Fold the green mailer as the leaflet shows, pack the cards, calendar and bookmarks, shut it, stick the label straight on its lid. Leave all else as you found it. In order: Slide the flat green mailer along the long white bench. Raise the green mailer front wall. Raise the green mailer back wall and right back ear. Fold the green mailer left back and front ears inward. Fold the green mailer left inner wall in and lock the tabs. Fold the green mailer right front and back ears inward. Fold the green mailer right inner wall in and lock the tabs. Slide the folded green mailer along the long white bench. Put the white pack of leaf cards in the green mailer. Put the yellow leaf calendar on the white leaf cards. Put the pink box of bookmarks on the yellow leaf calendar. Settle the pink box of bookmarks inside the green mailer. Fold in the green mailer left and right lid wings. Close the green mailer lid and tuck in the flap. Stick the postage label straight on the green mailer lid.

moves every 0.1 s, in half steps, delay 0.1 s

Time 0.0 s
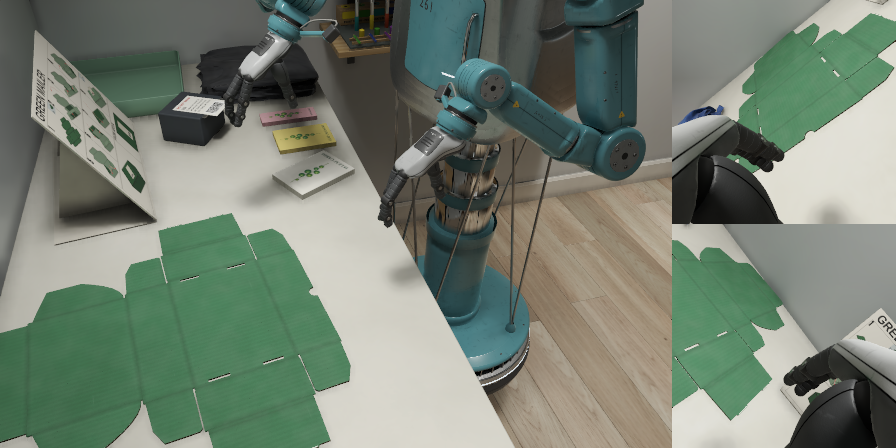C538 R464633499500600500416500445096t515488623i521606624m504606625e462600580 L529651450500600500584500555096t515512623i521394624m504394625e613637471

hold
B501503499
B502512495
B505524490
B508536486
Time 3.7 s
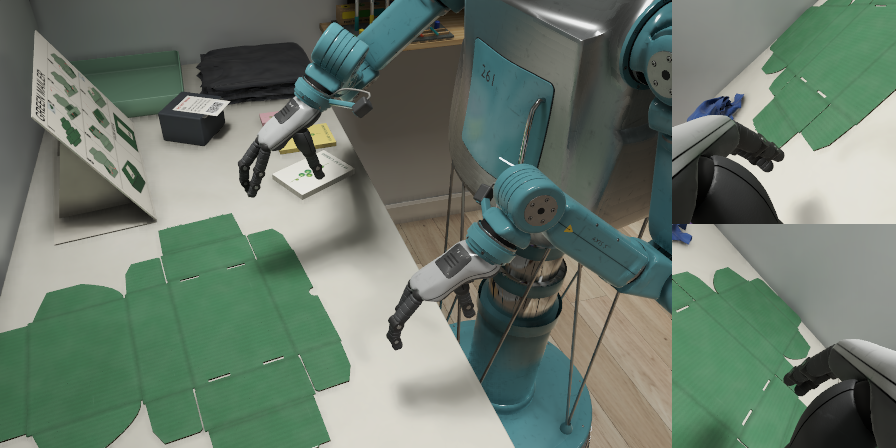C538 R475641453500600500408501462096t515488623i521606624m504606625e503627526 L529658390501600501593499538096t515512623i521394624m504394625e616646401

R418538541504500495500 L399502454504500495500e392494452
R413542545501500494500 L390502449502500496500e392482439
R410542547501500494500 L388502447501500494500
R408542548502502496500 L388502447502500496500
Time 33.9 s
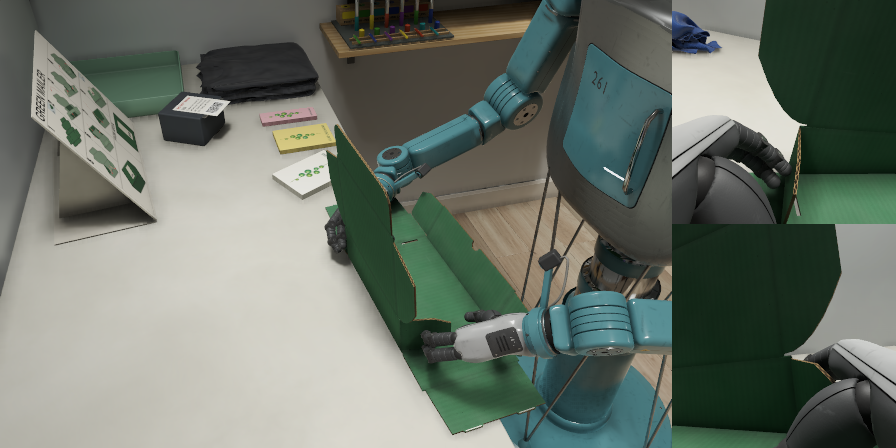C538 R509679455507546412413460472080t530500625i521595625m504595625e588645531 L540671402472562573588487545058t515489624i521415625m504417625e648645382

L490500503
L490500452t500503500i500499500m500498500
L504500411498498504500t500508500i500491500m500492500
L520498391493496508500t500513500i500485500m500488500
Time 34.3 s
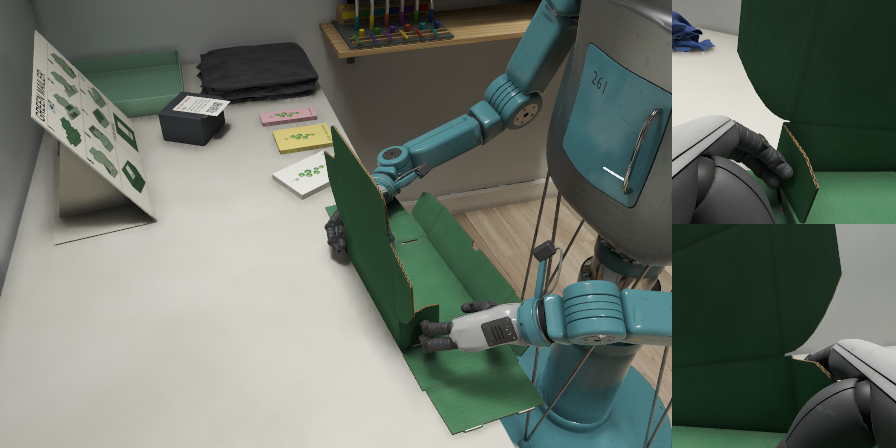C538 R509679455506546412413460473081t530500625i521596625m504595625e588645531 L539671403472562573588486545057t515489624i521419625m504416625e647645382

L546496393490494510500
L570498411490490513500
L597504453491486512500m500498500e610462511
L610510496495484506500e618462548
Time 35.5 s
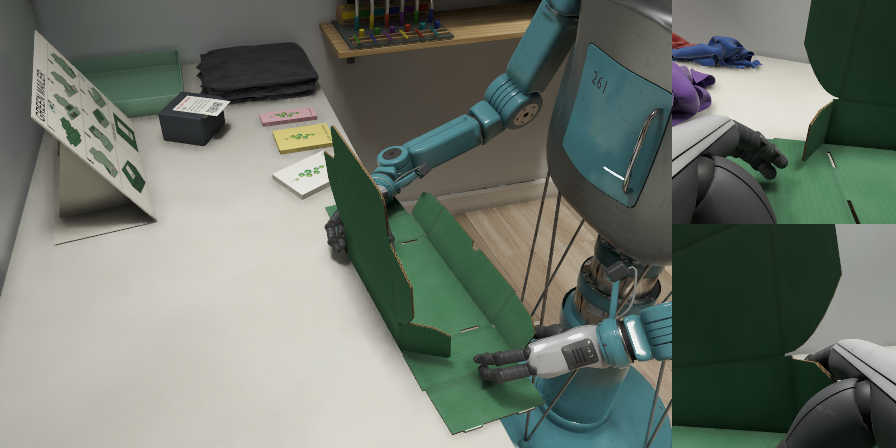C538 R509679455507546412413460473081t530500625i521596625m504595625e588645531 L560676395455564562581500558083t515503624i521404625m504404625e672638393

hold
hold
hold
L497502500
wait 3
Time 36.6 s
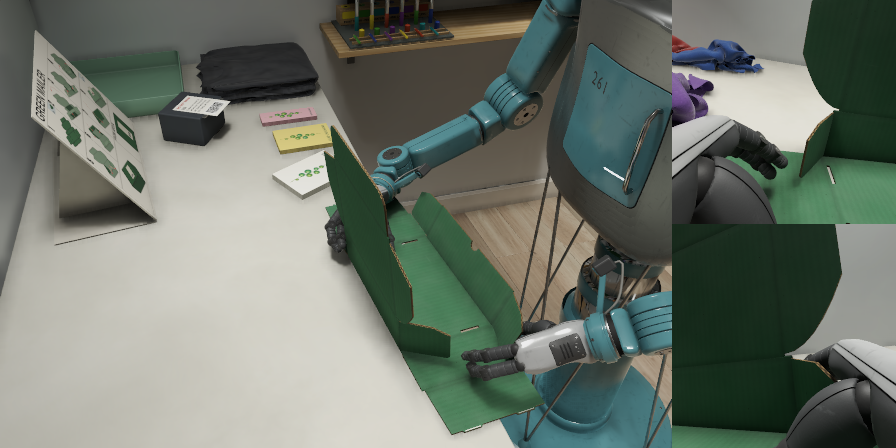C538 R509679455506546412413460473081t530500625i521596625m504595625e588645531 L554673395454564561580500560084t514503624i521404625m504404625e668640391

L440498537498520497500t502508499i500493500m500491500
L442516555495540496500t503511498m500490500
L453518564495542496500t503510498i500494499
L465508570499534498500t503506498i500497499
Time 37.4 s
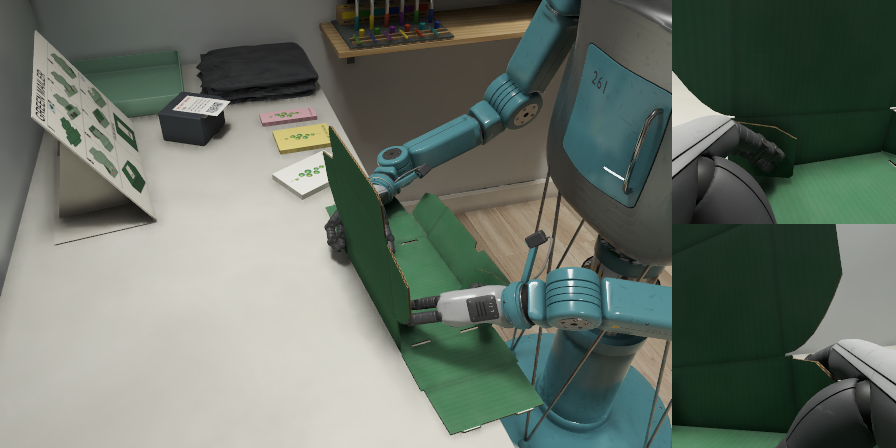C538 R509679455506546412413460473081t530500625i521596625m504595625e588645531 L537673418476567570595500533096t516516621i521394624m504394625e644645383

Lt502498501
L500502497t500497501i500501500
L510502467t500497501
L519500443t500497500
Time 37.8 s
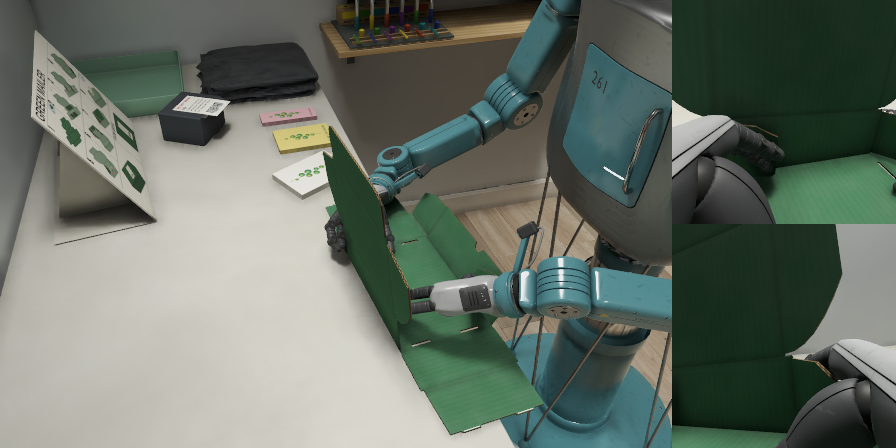C538 R509679455506546412413460473081t530500625i521596625m504595625e588645531 L536674421476567570595500532096t518513623i521395625m504394626e642646387

L524500423t500498500
L532500417501498502500t502496501i500498500m500502500
L556496426507490502500t500497501i500497499
L585490437511480504500t498500501
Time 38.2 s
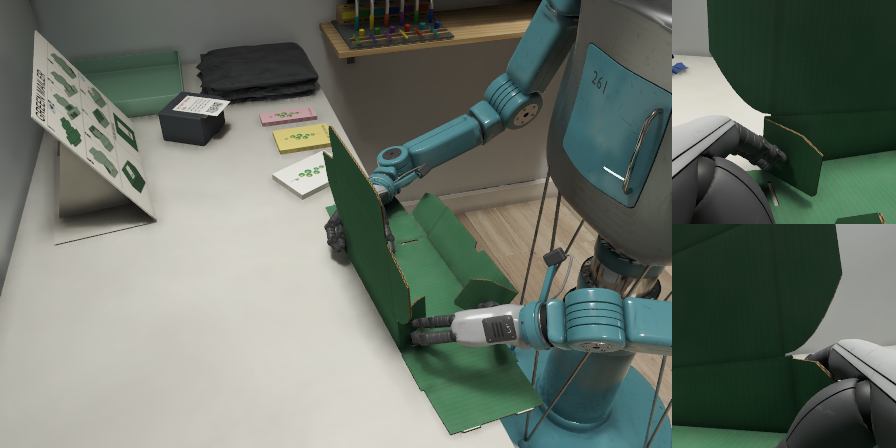C538 R509679455506546412413460473081t530500625i521596625m504595625e588645531 L542673405474566570594501534096t518509623i521398625m504395625e648643375

L606492444515474506500i500499500
L608494447516476508500t497502500
L587500458513482507500
L562502472511488507500
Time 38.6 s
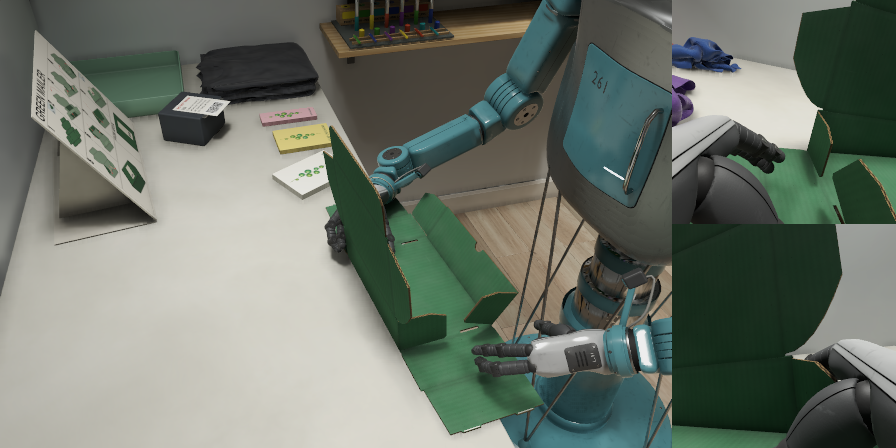C538 R509679455506546412413460473081t530500625i521596625m504595625e588645531 L563671393460558571587500549096t516510624i521396625m504396626e672631371

L548506480509490505500e531444456
L545510480507490502500e540480525
L548510478508490504500e550508588
L570516473513488507500e553516634
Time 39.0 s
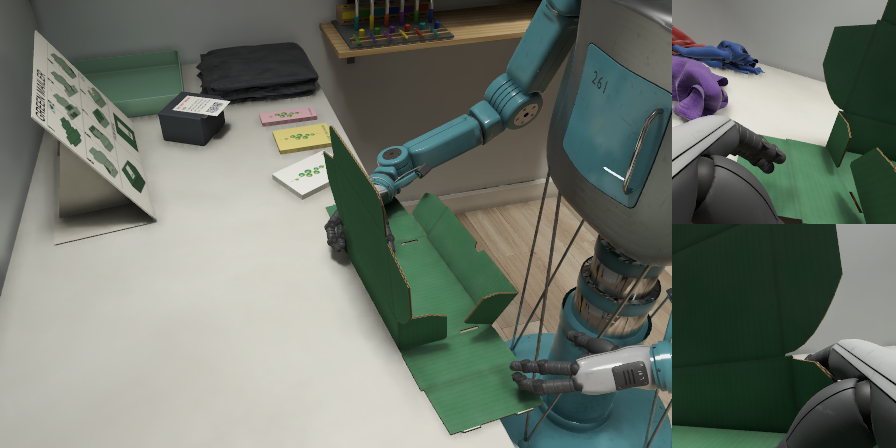C538 R509679455506546412413460473081t530500625i521596625m504595625e588645531 L574672389452552571583500556096t515510624i521397625m504396626e682621366

L590532463515486509500
L574568468512488509500
L534598481e462546552
L478586504e447550510
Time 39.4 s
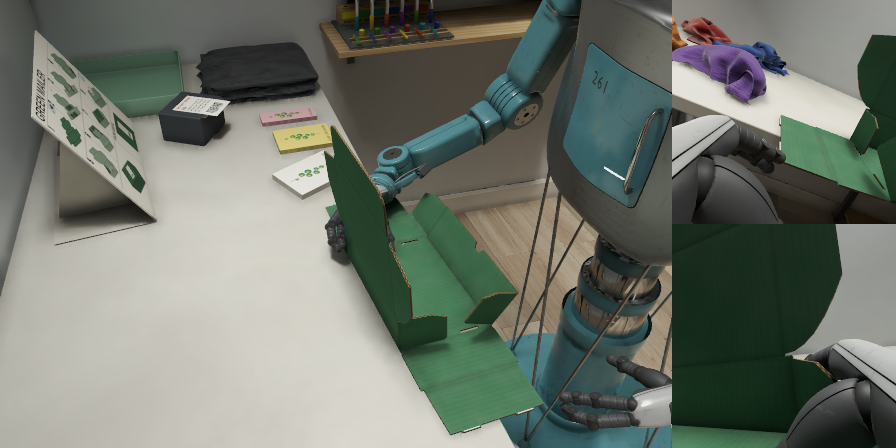C538 R509679455506546412413460473080t530500625i521596625m504595625e588645531 L589682382443542570578500563096t515510624i521397625m504396626e689625392

L442550520500500500500e451540495
L436520525
L446504519
L469498512
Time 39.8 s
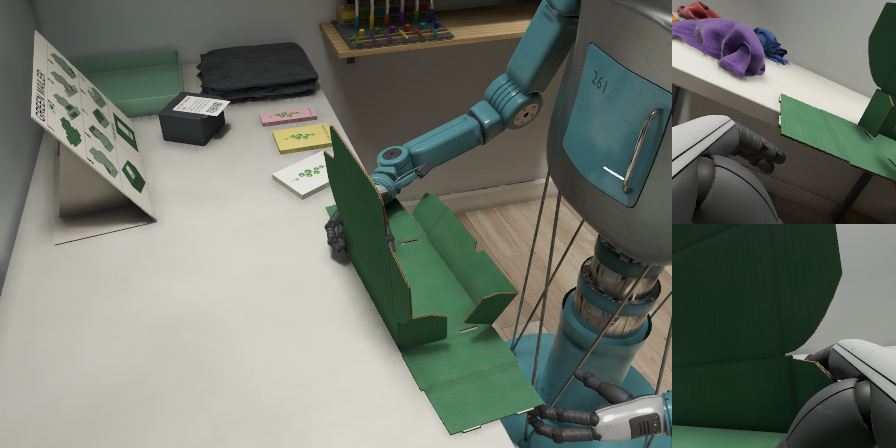C538 R509679455506546412413460473081t530500625i521596625m504595625e588645531 L579691386443542571578500563096t515510624i521397625m504396626e679634394

hold
hold
hold
L498474494
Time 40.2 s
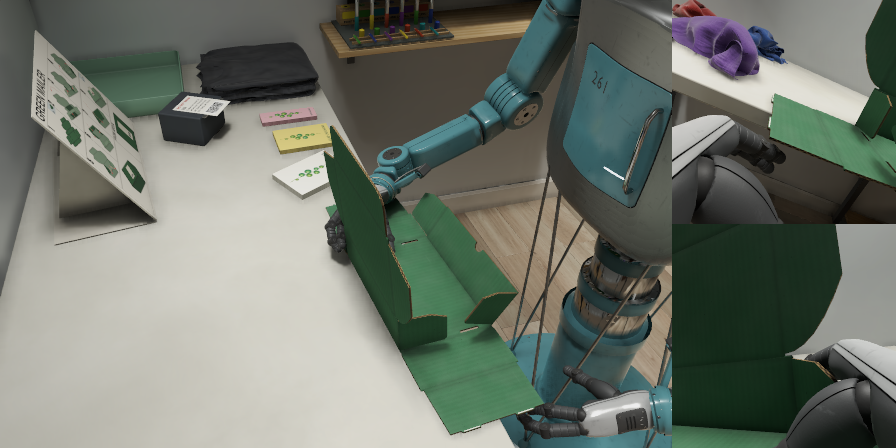C538 R509679455506546412413460473081t530500625i521596625m504595625e588645531 L576691387443542570578500563096t515510624i521397625m504396626e677635393

L500444490497502500500
L498426491493508501500
L495420496486516501500
L485414504474526502500e515446392
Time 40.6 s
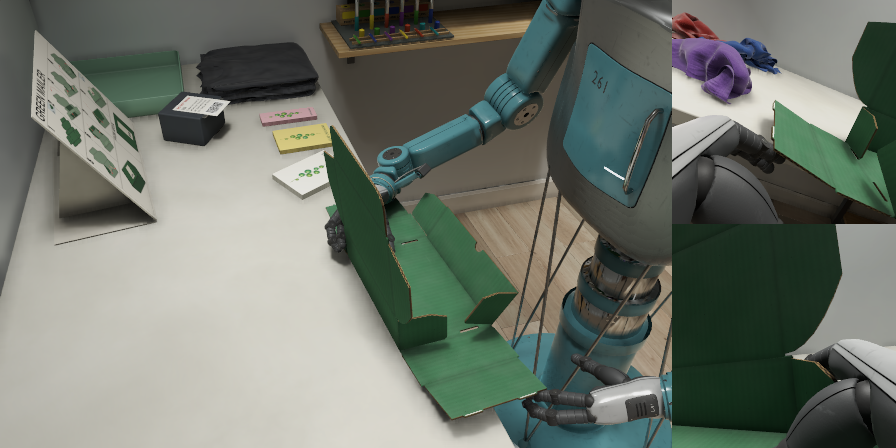C538 R509679455506546412413460473081t530500625i521596625m504595625e588645531 L576680385446545571580502560096t515510624i521397625m504396626e682630387

L477414510466534501500e493434361
L470420520464538503500
L466428531467536503500e456454395
L469450544474516505500t500497501i501500500e481514495
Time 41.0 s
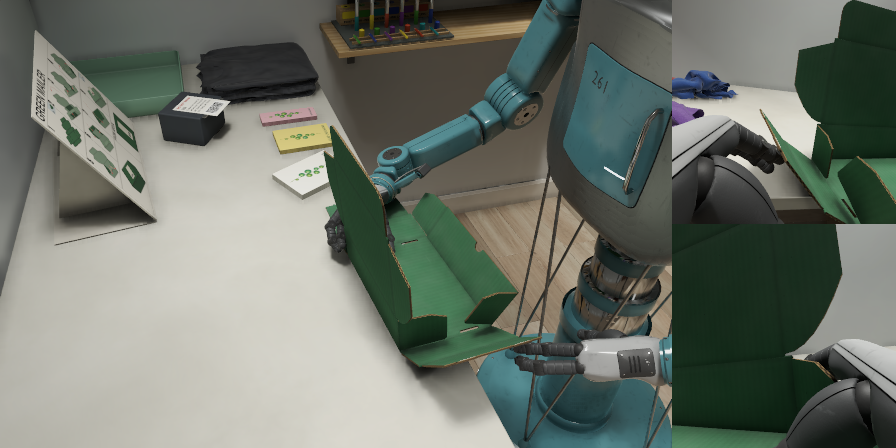C538 R509679455506546412413460473081t530500625i521596625m504595625e588645531 L572663388463562569592515536096t515510624i521398625m504396626e681617360

L474476555483488511500t500492502i500503501m500502500e518568602
L479494562491468517500t500486503i500507502m500505500e532580665
L479500562492462519500t500486503i500508502m500506501e525560686
L477506566484468522500t500507498i501495498m500498500e511536668
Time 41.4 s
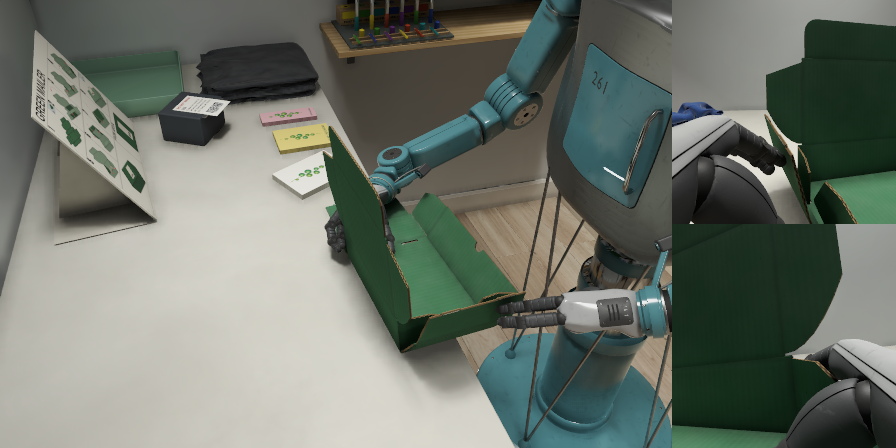C538 R509679455506546412413460473081t530500625i521596625m504595625e588645531 L567658399451565557586527543085t515501626i520402627m504399625e682626375

L473516576469482532500i501491497
L472522572460496536500t500506498i501497498m500503499
L471518550459506532500t500498499i500505500m500504499
L474512525466512521500t500490500i500512501m500508500
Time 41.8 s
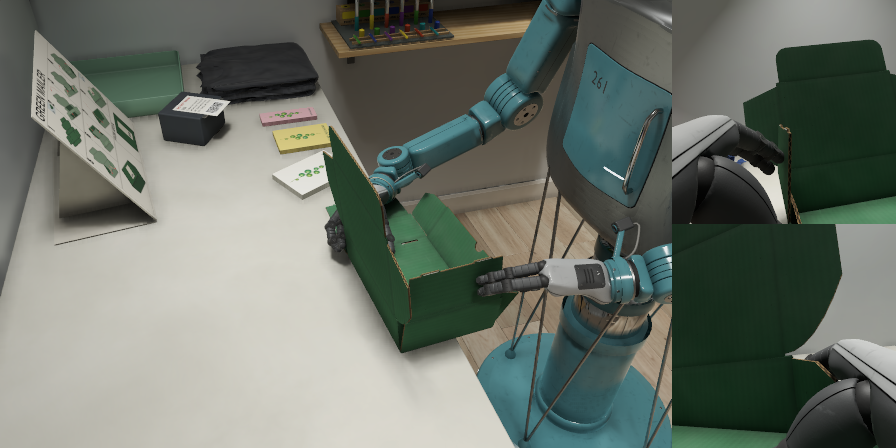C538 R509679455506546412413460473081t530500625i521596625m504595625e588645531 L560661413430562536572555543093t515506624i521398625m504400625e682631402

L479504512472516506500t500501500i500507501m500505500
L483500508475520497500i501510500m500509500
L484500505474526492500t500499500i501503500m500502500
L482502506473530491500t500483501i501507501m500502500
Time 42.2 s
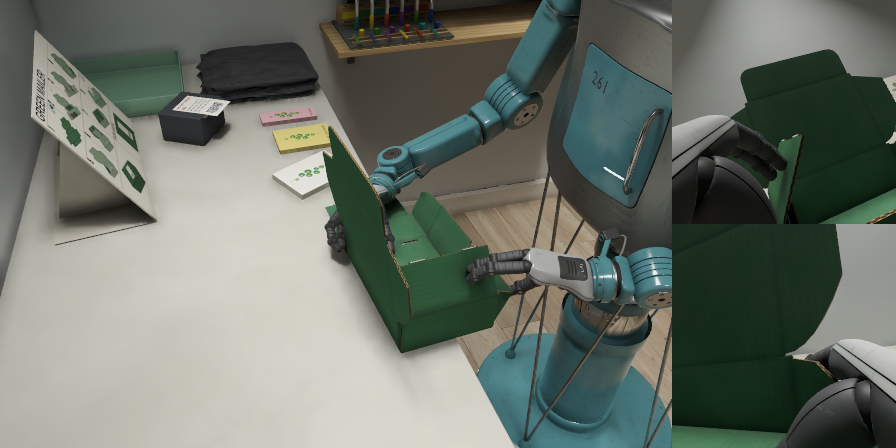C538 R509679455506546412413460473081t530500625i521596625m504595625e588645531 L556661415432566532573565521083t515506624i520407625m504408625e677635396

L481502507469534486500t501469500i501514501m500504500
L482504509466534476500t501461497i500521501m500509500
L484506512462528464500
L487510515457522455500t501471492i500521496m500514498
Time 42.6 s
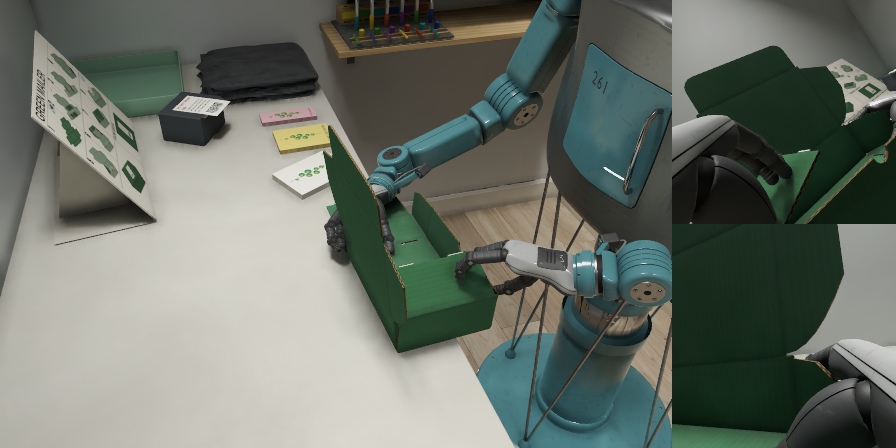C538 R509679455506546412413460473081t530500625i521596625m504595625e588645531 L553663417449581529582556489046t517478625i520420626m504414625e668637379

L485514514457520447500t501480493i501520495m500518498
L484518512458518442500t500486495i501514496m500514498
L485520509459518441500t499501500i501500500m500504500
L488522504465516449500t497514503i500487503m500498501
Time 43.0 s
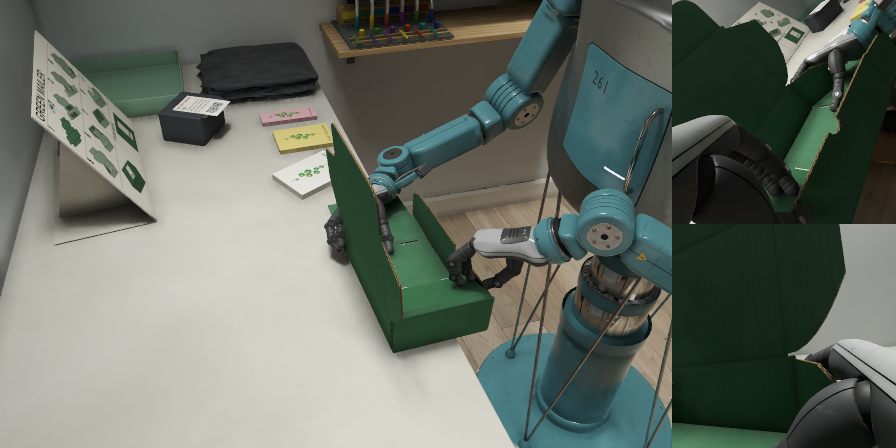C538 R509679456506546411413459473080t530501625i521596625m504595625e588645531 L553666419487599505593514465015t518464621i521440622m504428623e646644377

L496524495476512468500t497525503i500478503m500488502e430504514
L503524488490518487500t497516502i500490501m500495502
L505518481503536500500t498514501i500491500m500491502
L498512474511556504500t499503500i500499500m499498501
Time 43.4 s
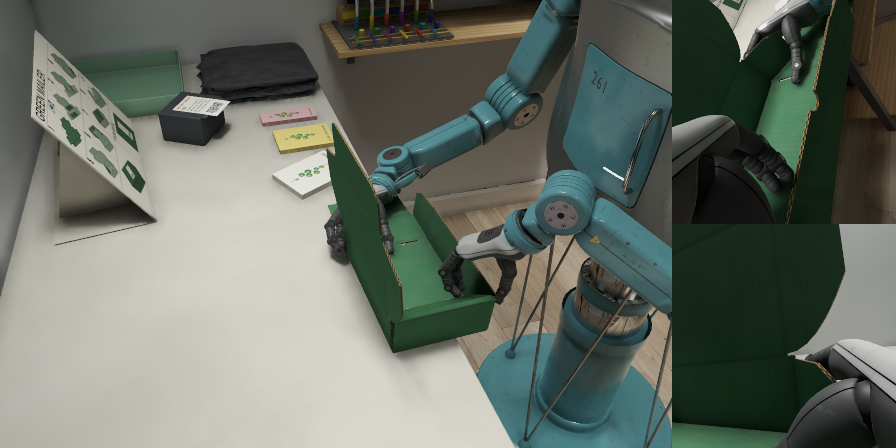C538 R509679456506546411413460473080t530501625i521596625m504595625e588645531 L553670417504599491588492452047t515484624i521422625m504422625e630645378

L488510471514572502500t500506500i500494500m499492501
L482508473512574499500t500501500i500497500m499496500
L478506482509568498500t500504500i500495500m500494500
L481506492508552501500t500499500i500500501m499500500
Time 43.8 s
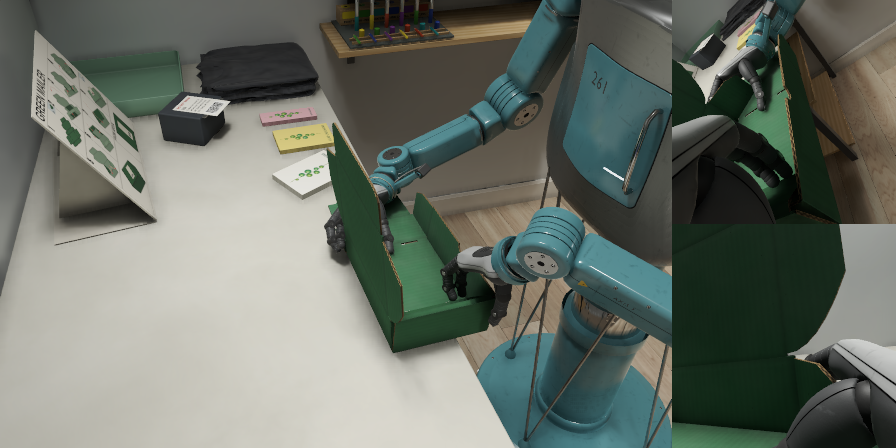C538 R509679455506546411413460473080t530501625i521596625m504595625e588645531 L551671412500600497554497416058t515489624i521418625m504414626e626638363

L487506500510528503500t500499500i500501500m500502500
L494506505507508502500t500497500i500502500m500500499
L496504508504500502500t501493500i500504500m501501500
Li500503500
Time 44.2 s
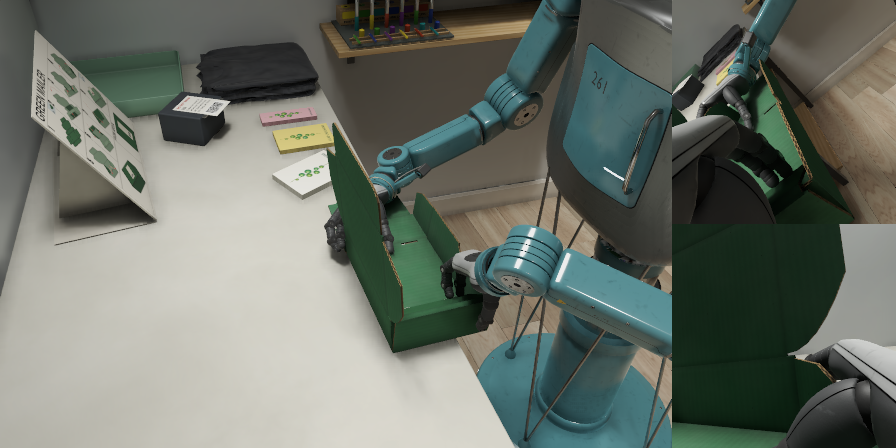C538 R509679455506546411413460473080t530501625i521596625m504595625e588645531 L549672412499600503537503407057t515488624i521418625m504414625e620635361

Lt500493500i500504500m500503500
L498502501t500495500i500504500m500504500
Lt500495499i500505499
Lt500495499i500505499m500503499
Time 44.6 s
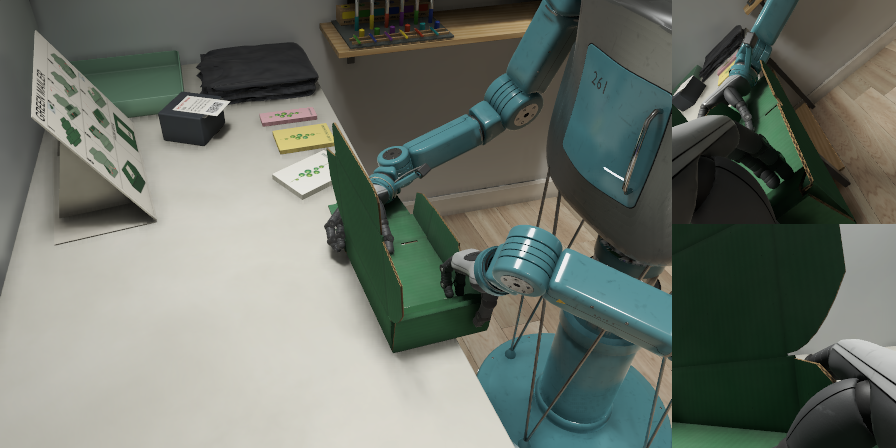C538 R509679455506546411413460473080t530501625i521596625m504595625e588645531 L548672413498600503538504407049t515482624i521420626m504417625e620636361

Lt500494499i500505499m500503499
Lt500496500i500503500m500502500
Lt500498500i500501500
Lt500499500m500500501
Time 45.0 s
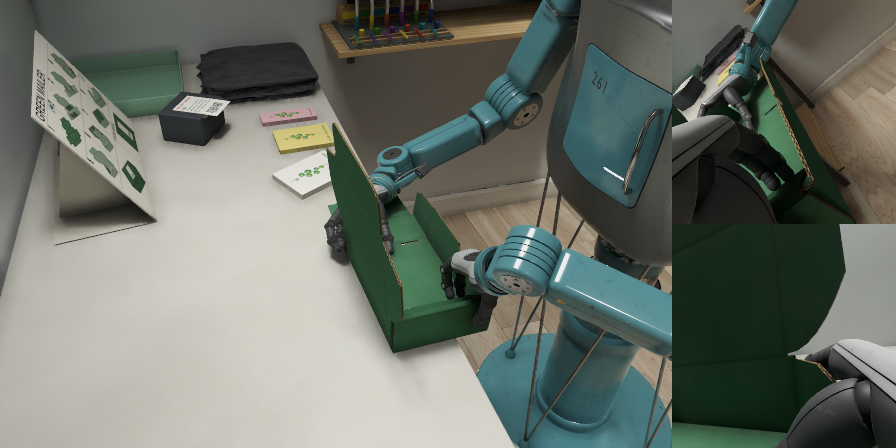C538 R509679455506546411413460473080t530501625i521596625m504595625e588645531 L548673413498600503538503407046t515482624i521422625m504419625e620636361

L489504499499504498500t500494499i500503500m500501500
L472508496495508496500t501490499i500505500m500502500
L468514494493506498500t501486498i500508500m500504499
L484518495t500484497i500509499m500505499
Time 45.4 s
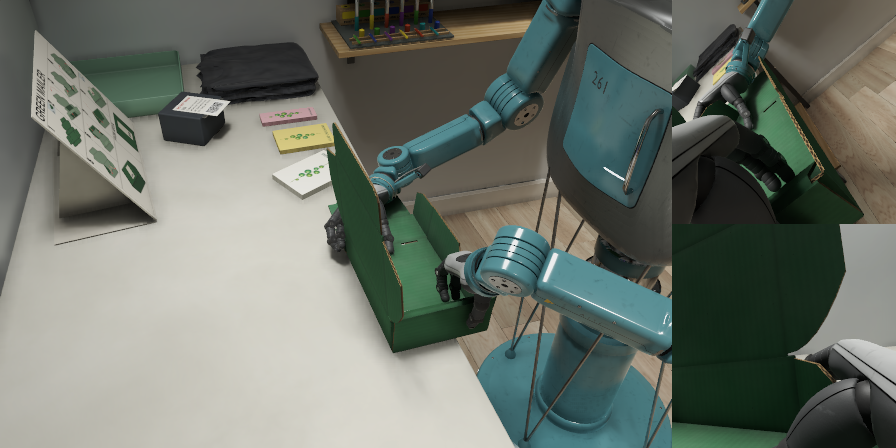C538 R509679455506546411413460473080t530501625i521596625m504595625e588645531 L545673412500600501535501406043t516481624i521424625m504421625e617635362

L496518495497502500500t499483497i499509499m500505499
L499518496494500499500t499482496i499508498m500505499
L499518498492500496500t500483496i499508498m500505499
L500516500492500496500t501482496i500508499m500505500
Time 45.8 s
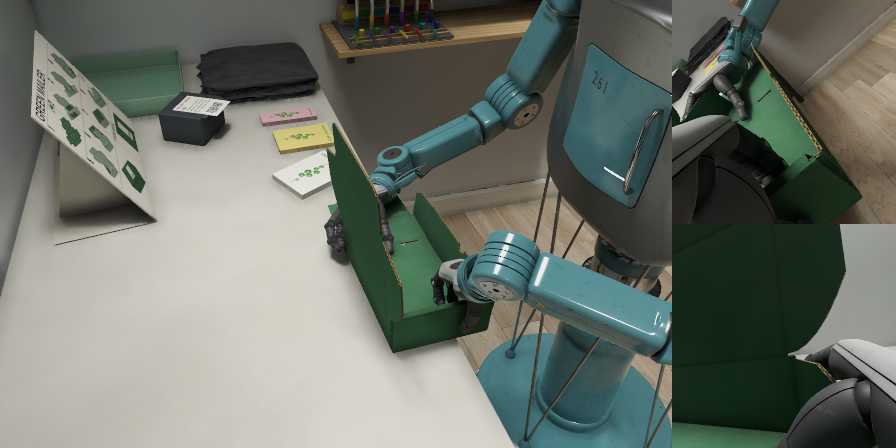C538 R509679455506546412413460473080t530501625i521596625m504595625e588645531 L544677411501600497534497406029t516474623i521432624m504427624e615635362

L500514500493500498500t501483496i500507499m500504500
L500514500494500499500t502482495i500506499m500504500
L502514499496500498500t502481494i500508498m500504499
L502514496t502480494i500509498m500504499
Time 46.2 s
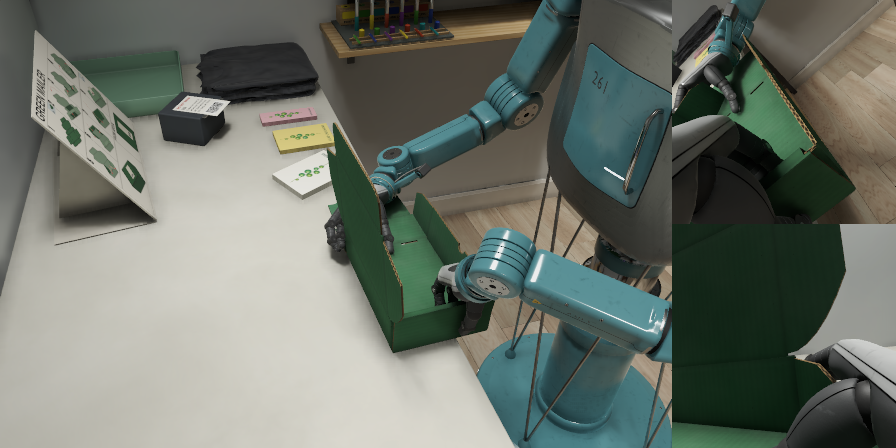C538 R509679456506546412413460473080t530501625i521596625m504595625e588645531 L545678410502600492534492406021t516470623i521435624m504432624e613635363

L504514495t502479493i500510497
L504514495503500500500i499511497m500504499
L505516494506500501500t502479493i499512497m500505499
L504516495507500502500t502478493i499513497
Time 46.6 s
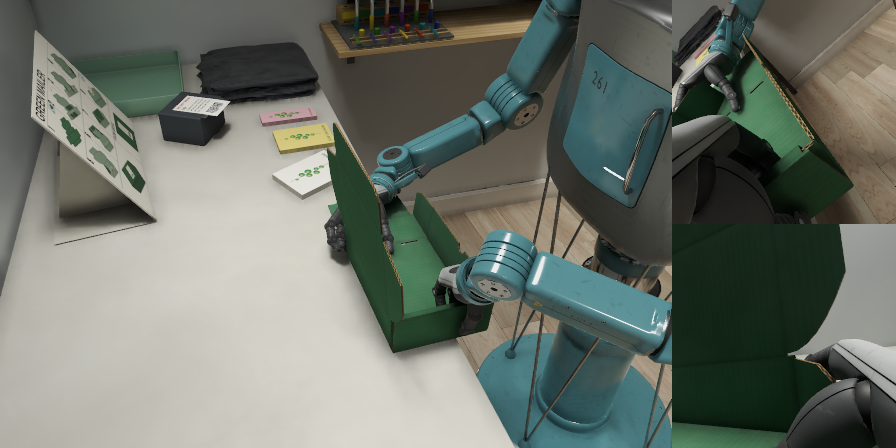C538 R509679456506546411413460473080t530501625i521596625m504595625e588645531 L545678409502600494534493406018t516467622i521436624m504433623e614635362

L504514495510500503500e518506504
L504514495512502503500t502477491i500515495m500506498
L503514498516502505500t502477491i500516495m500507498
L503512498519500505500
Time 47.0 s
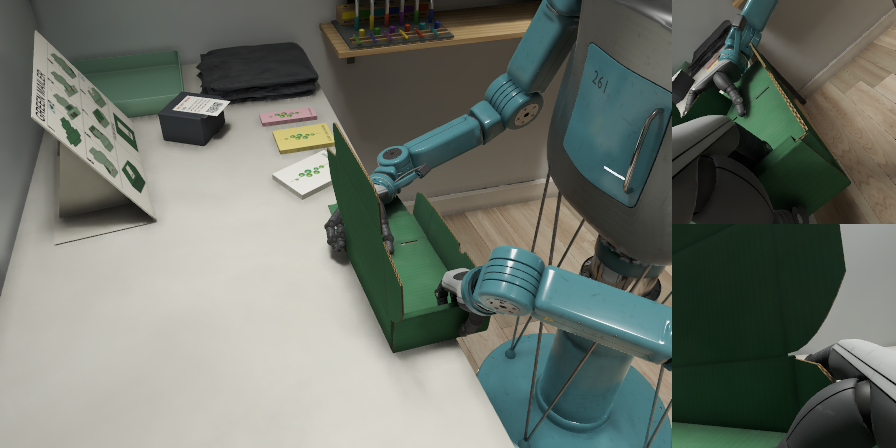C538 R509679456506546412413460473080t530501625i521596625m504595625e588645531 L545678408499600502534502406011t516463622i521439623m504436623e617635362

L503510500518500504500t502477490i499515495m500506498
L500506503515500503500t503477490i499513495m500504499
L501506504511500504500i499514495
hold
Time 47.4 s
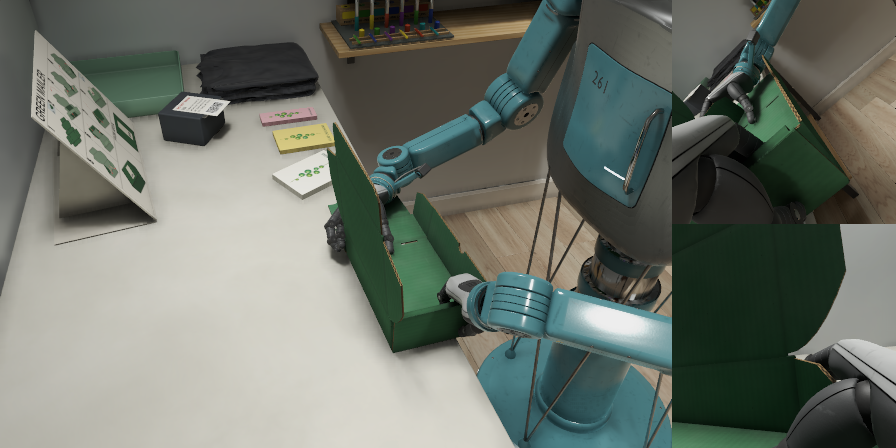C538 R509679456506546412413460473080t530501625i521596625m504595625e588645531 L545678407495599513534514407004t516460621i521442623m504440623e621636361

Lm501505498
hold
hold
R503506498508502494500
R504498499518504478500
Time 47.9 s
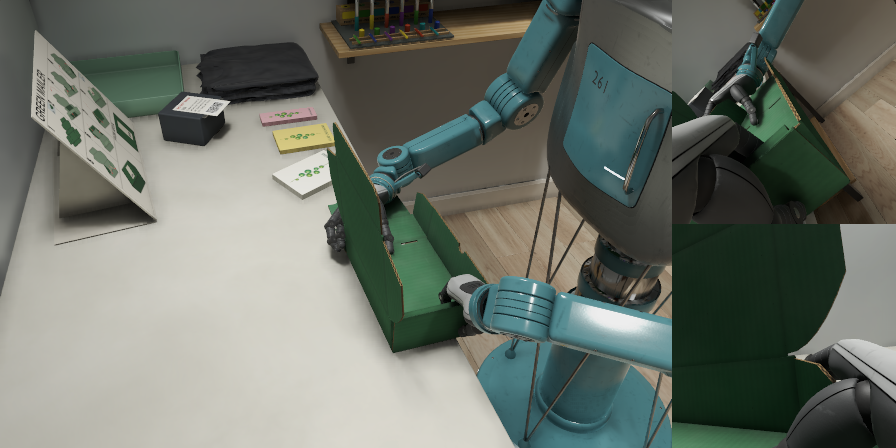C538 R509679455506547412412460473080t529501625i521596625m504595625e588645531 L545678407494599514534515407004t516460621i522442624m505440623e622636361

R508494501520506474500e471468580
R510494503509506485500 L501508504500502500500t502480491i498515493m500506497
R508498504502506496500 L503508500500504500500
R510500503500504500500 L504508499500504500500
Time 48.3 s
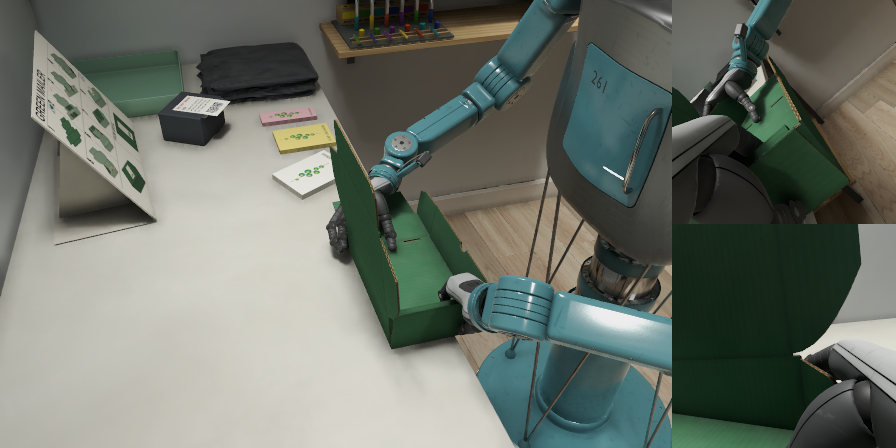C538 R511678456510554416407476474082t517498625i521595625m504595625e584640543 L545678408494599515533516407004t516459621i521441624m505439623e622636361

R506498508502502496500
R499494516508502484500e464466548 L503506500499502498500
R492482532513500475500t499506500i499496500m500497500e445446566
R489468554517500469500t500518501i499488501m500493500e461446563 Lm500508496
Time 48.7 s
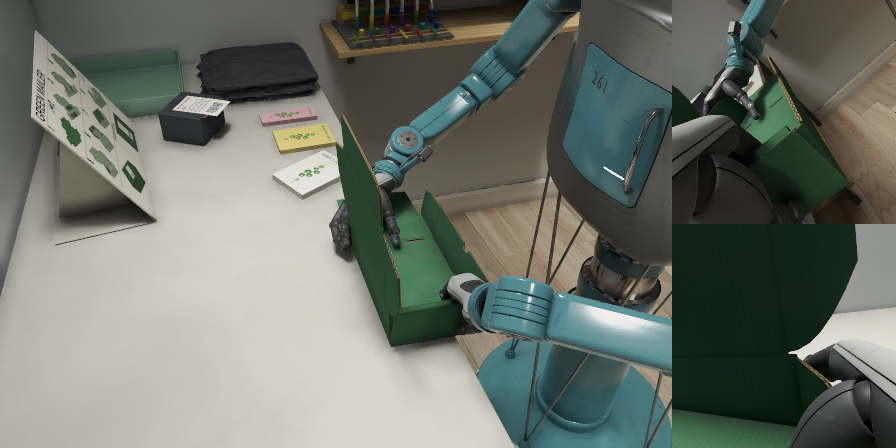C538 R512677459512557419405484474083t516497625i522595625m504595625e582637548 L546678408495599514531515406004t515459621i519441624m505439623e621636361

R492456572518502474500t500499499i500499500m500498500
R498446585517502489500t500499499i500497500m500495500
R504442578516492508500t499498499i500504499m500495500
R511446550514474522500
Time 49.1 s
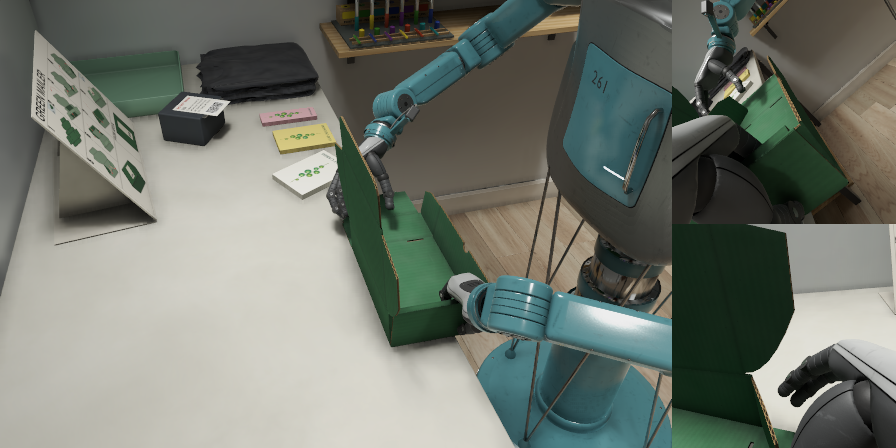C538 R511667475520565426403499474073t515502625i521589626m504590625e577626563 L546678408495599514531515406004t515459621i519441624m504439623e621636361

R512452519510460530500t500504500m500495500 Lt504481492
R512458496507456532500t500504500m500495500
R513464487506456534500t500504500m500495500
R512466486507454535500t500504500m500495500
